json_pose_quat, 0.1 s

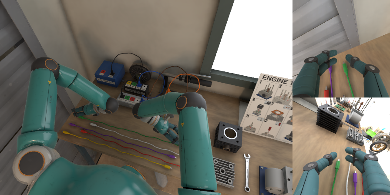R 433 -140 862, -3 -87 -49, -88 -21 43, 20, tips 0 -19 145, 12 18 147, -12 18 147. L 410 401 863, -5 86 -50, 89 -19 -42, 20, tips 0 19 145, 12 -18 147, -12 -18 146. Base. Camera 5 -138 1685, 57 22 -79, 34 -94 -2
{"right": {"position": [0.433, -0.140, 0.862], "rotation": [0.442, 0.738, -0.446, 0.245], "gripper": 0.020, "thumb": [0.000, -0.019, 0.145], "index": [0.012, 0.018, 0.147], "middle": [-0.012, 0.018, 0.147]}, "left": {"position": [0.410, 0.401, 0.863], "rotation": [0.437, -0.734, -0.461, -0.241], "gripper": 0.020, "thumb": [0.000, 0.019, 0.145], "index": [0.012, -0.018, 0.147], "middle": [-0.012, -0.018, 0.146]}, "base": [0.000, 0.000, 0.000]}

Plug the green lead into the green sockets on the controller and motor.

{"right": {"position": [0.427, -0.133, 0.847], "rotation": [0.441, 0.742, -0.440, 0.246], "gripper": 0.011, "thumb": [0.000, -0.015, 0.144], "index": [0.012, 0.015, 0.145], "middle": [-0.012, 0.014, 0.145]}, "left": {"position": [0.407, 0.394, 0.848], "rotation": [0.440, -0.732, -0.463, -0.238], "gripper": 0.009, "thumb": [0.000, 0.015, 0.144], "index": [0.012, -0.014, 0.146], "middle": [-0.012, -0.014, 0.145]}}
